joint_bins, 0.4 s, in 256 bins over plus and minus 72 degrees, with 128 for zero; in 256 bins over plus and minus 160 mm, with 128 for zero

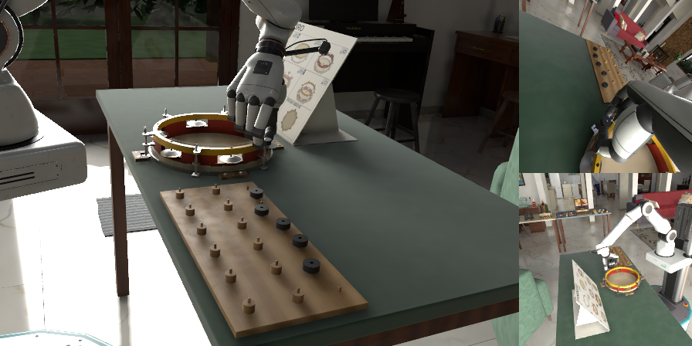R joints 6 40 89 -52 98 120, 558 -148 55, 0 0 -100, -83 -55 0, 14, tips 25 41 155, 24 92 156, 9 62 105, -14 58 92, -30 55 84. Torso joints 489. Base. Camera -146 -936 426, 61 69 -38, 76 -64 6

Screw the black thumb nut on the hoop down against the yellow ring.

128 128 128 128 128 128 19 128 128 128 129 126 128 128 128 128 128 128 129 128 128 128 128 128 128 128
